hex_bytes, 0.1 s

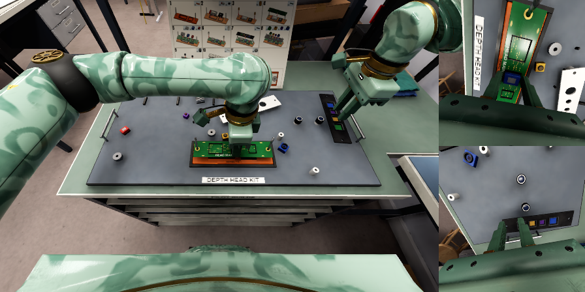R 333 340 324, -1 100 0, 1 0 100, 25. L 44 392 246, 0 100 -1, 1 1 100, 39. Base. Head 0 58. Camera 452, 0 85 53, 100 0 0

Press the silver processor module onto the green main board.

800800800800800800C5F84989479D7FF8007DBA5A800800800800800
